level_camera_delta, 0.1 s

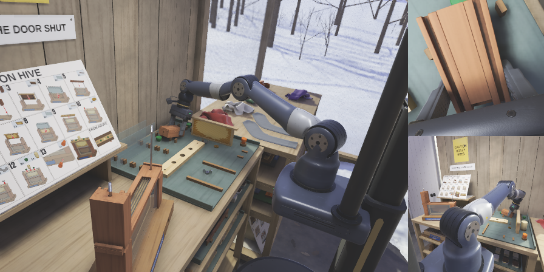R -87 599 1290, -22 94 -25, -75 1 66, 66. Base. Camera 639, 4 43 90, 100 -9 0

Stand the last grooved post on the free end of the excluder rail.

R500495500500500500490 B500500500
